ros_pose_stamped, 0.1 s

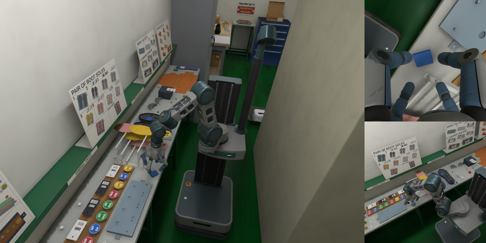R 406 -332 916, 0 -11 -99, -16 -98 11, 72, tips 0 -46 158, 44 0 157, 0 45 157, -45 0 157. Base. Camera 1287 -46 1855, -82 -13 -56, -19 98 5
pose: {position: {x: 0.4055, y: -0.3321, z: 0.9159}, orientation: {x: 0.995, y: -0.082, z: 0.002, w: 0.053}}
gripper: {position: 0.0717}
thumb: {thumb_x: 0.0000, thumb_y: -0.0456, thumb_z: 0.1579}
index: {index_x: 0.0443, index_y: 0.0000, index_z: 0.1572}
middle: {middle_x: 0.0000, middle_y: 0.0451, middle_z: 0.1574}
ring: {ring_x: -0.0450, ring_y: 0.0000, ring_z: 0.1575}
base: {forward: 0.0000, left: 0.0000, turn_left: 0.000}

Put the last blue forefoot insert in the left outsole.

pose: {position: {x: 0.4065, y: -0.3301, z: 0.9037}, orientation: {x: 1.000, y: 0.018, z: 0.003, w: 0.013}}
gripper: {position: 0.0718}
thumb: {thumb_x: 0.0000, thumb_y: -0.0454, thumb_z: 0.1570}
index: {index_x: 0.0446, index_y: 0.0000, index_z: 0.1573}
middle: {middle_x: 0.0000, middle_y: 0.0454, middle_z: 0.1575}
ring: {ring_x: -0.0453, ring_y: 0.0000, ring_z: 0.1575}
